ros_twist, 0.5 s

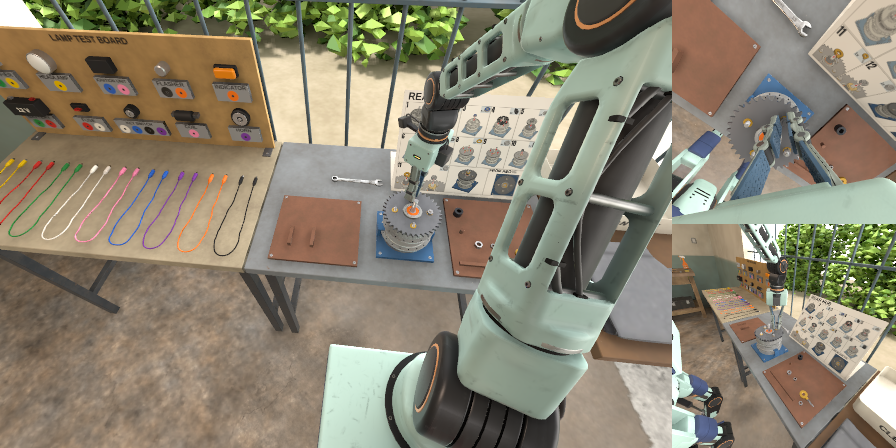R 515 -4 137, 0 0 -100, 83 -56 0, 12. Base. Camera -9 143 711, 57 6 -82, 11 -99 0

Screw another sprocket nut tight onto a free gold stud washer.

twist: {linear: {x: 0.002, y: -0.005, z: 0.000}, angular: {x: 0.00, y: 0.01, z: -2.10}}
gripper: {position: 0.010}
cmd_vel: {linear: {x: 0.000, y: 0.000}, angular: {z: 0.000}}
